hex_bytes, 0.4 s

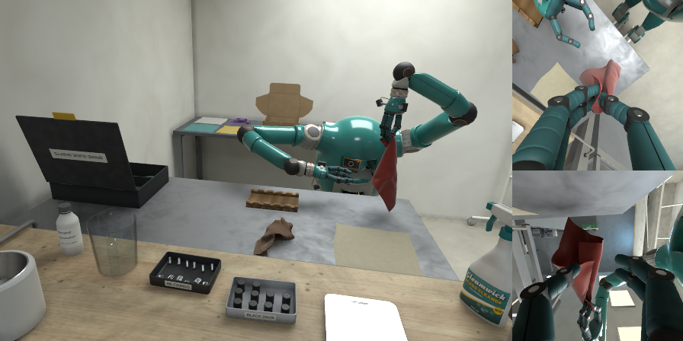R 399 500 1264, 98 11 -16, 16 0 99, 49, tips 0 -34 146, 12 33 147, -12 33 147. L 513 307 1207, -6 100 -4, 84 8 54, 0, tips 0 6 146, 12 -5 147, -12 -6 147. Base. Camera 621, 1 36 93, 100 -3 0

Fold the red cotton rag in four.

8108348628007C180A9B58008008008008008008008008008008008008077ED9BDFFF800800800800800800800800800800800800
